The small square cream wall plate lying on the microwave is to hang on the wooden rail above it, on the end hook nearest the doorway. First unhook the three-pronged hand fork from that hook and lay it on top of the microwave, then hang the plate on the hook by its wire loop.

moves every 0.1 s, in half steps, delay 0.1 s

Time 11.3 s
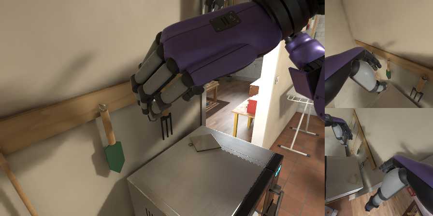C525 R572501440500600500400500502168t526481716i537682718m507683719r478684713l451681680e652477542 L499540351465580548592520534075t526470718i536370719m507368719r478367713l452357691e597528218

L513534549528492510500l500504500
L513536549527492508500i500502500m500501500l500504500
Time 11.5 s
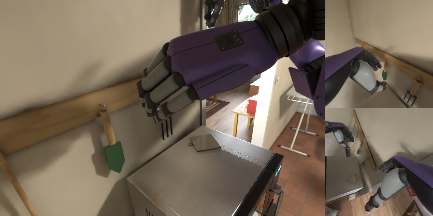C525 R572501440500600500400500502168t526481716i537682718m507683719r478684713l451681680e652477543 L500544357459573555589521540073t526468718i536370719m507369719r478369713l452363691e595532218

L511534551525492509500t500492499i500505499m500503499l500502500
L509536551525492509500t500499500i500499500m499500500
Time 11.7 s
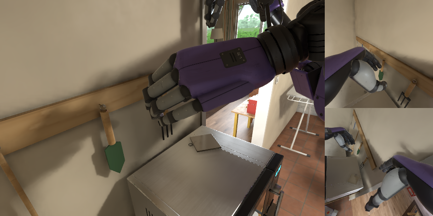C525 R572501440500600500400500502168t526481716i537682718m507683719r478684713l451681680e652477542 L501547362454565561587520545070t526467718i536371719m507370719r478369713l452365691e593537219

L511538549527492508500m500499500e466562529
L512538547527492508500e465564537
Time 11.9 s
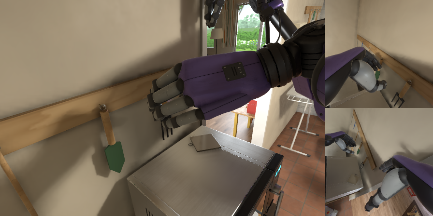C525 R572501440500600500400500502168t526481716i537682718m507683719r478684713l451681680e652477542 L501550368449557565585519550067t526464717i536372719m507371719r478369713l452366691e589542222

L512538547528492510500e465568539
L510538547526492511500
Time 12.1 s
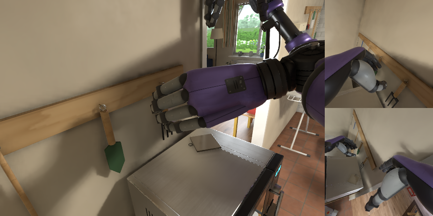C525 R572501440500600500400500502168t526481716i537682718m507683719r478684713l451681680e652477543 L502553373445547569582516555070t526466718i536370719m507370719r478369713l452366691e586548225

Re477504491 L511538549528492510500e465592551
Re477502491 L513538549527492508500e465616557
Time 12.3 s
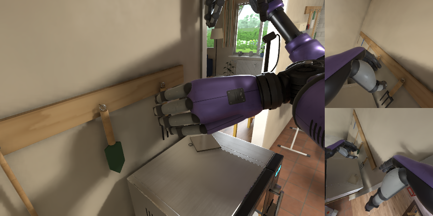C525 R572501440500600500400500502168t526481716i537682718m507683719r478684713l451681680e652477542 L503557378440537571579514559070t526466718i536370719m507370719r478369713l452366691e582555229

L514538546527492508500e470634563
L514536546528492510500e479638565
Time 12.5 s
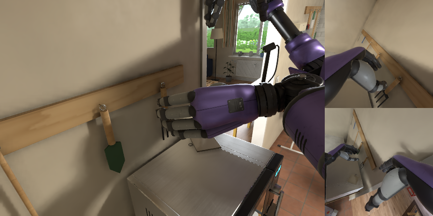C525 R572501440500600500400500502168t526481716i537682718m507683719r478684713l451681680e653477542 L504560384437528573577511563070t526466718i536370719m507370719r478369713l452366691e578565236

L514536545528492512500e489640568
L512534541526492511500e499636565
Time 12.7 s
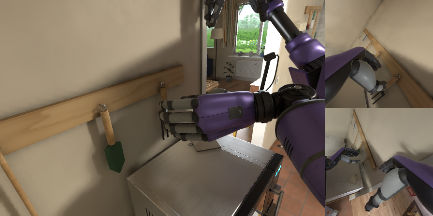C525 R572501440500600500400500502168t526481716i537682718m507683719r478684713l451681680e653477543 L505563388435518573575507565070t526466718i536370719m507370719r478369713l452366691e576579243

L511528533523494509500e508618555
L510522527519496507500e512594543
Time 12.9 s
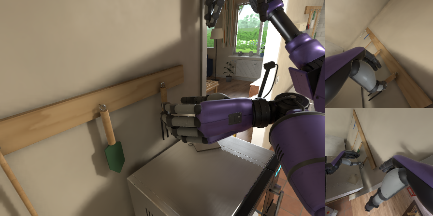C525 R572501440500600500400500502168t526481716i537682718m507683719r478684713l451681680e653477542 L506566393432510573573504568070t526466718i536370719m507370719r478369713l452366691e575592251

L506514517513496506500e513572533
L506510511509496505500e513558520
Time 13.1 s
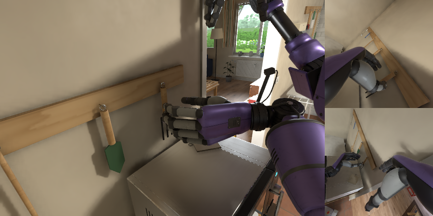C525 R572501440500600500400500502168t526481716i537682718m507683719r478684713l451681680e653477542 L507568395431503572572501569070t526466718i536370719m507370719r478369713l452366691e576602256

L505506507e510536511
L503502504502500500500e506518501
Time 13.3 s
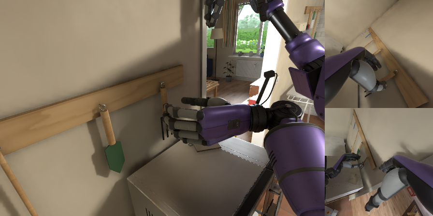C525 R572501440500600500400500502168t526481716i537682718m507683719r478684713l451681680e653477542 L507569396430501572572500570070t526466718i536370719m507370719r478369713l452366691e577607259

hold
hold
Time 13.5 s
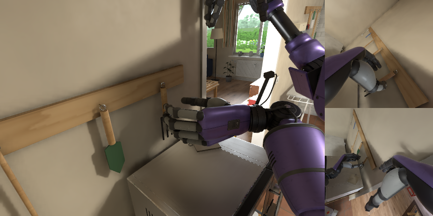C525 R572501440500600500400500502168t526481716i537682718m507683719r478684713l451681680e653477542 L507569396430500572572500570070t526466718i536370719m507370719r478369713l452366691e577609260

hold
L504498499
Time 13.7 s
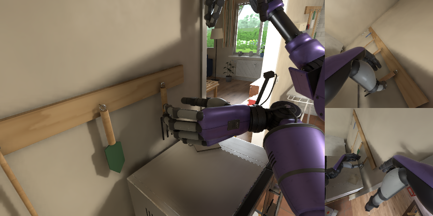C525 R572501440500600500400500502168t526481716i537682718m507683719r478684713l451681680e653477542 L507569396430500572572500570070t526466718i536370719m507370719r478369713l452366691e577609260

hold
L506496499
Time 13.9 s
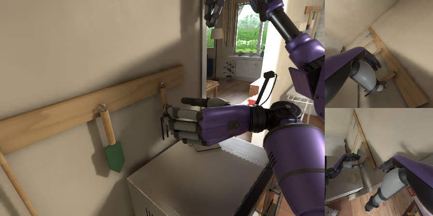C525 R572501440500600500400500502168t526481716i537682718m507683719r478684713l451681680e653477542 L507569396430500572572500570070t526466718i536370719m507370719r478369713l452366691e577609260

hold
hold
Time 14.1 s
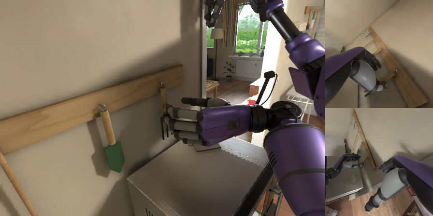C525 R572501440500600500400500502168t526481716i537682718m507683719r478684713l451681680e653477542 L507569396430500572572500570070t526466718i536370719m507370719r478369713l452366691e577609260

hold
L497498510t500495500i500505500m500504500r500505500l500504500e503514508
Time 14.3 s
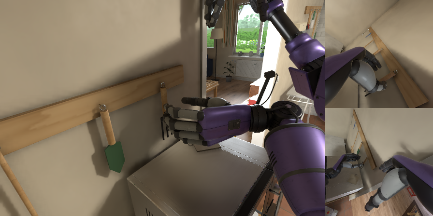C525 R572501440500600500400500502168t526481716i537682718m507683719r478684713l451681680e653477542 L507569396430500572572500570070t526466718i536370719m507370719r478369713l452366691e577609260

L489498520e505526520
L478500531500500502500t500495500i500505500m500504500r500505500l500504500e509540533
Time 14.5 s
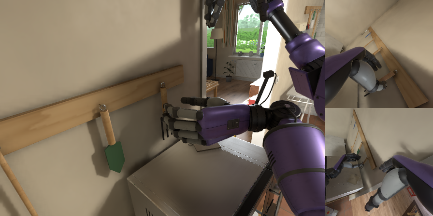C525 R572501440500600500400500502168t526481716i537682718m507683719r478684713l451681680e653477542 L506569397430501572572500570066t526464718i536373719m507372719r478372713l452368691e577610261

L471500538t500496500i500505500m500504500r500505500l500504500e510548545
R504498499 L471502536i500505500m500504500r500505500l500505500e513550549
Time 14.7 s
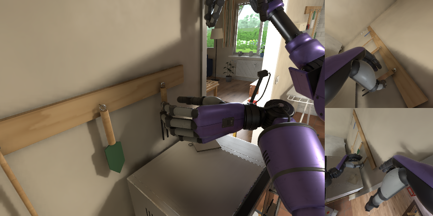C525 R572501440500600500400500502168t526481716i537682718m507683719r478684713l451681680e653477542 L503569401431501572572500569060t527461718i536375719m507374719r478374713l452370691e578613264

L474500532t500496500i500505500m500504500r500505500l500505500
L483498523t500496500i500505500m500504500r500505500l500505500
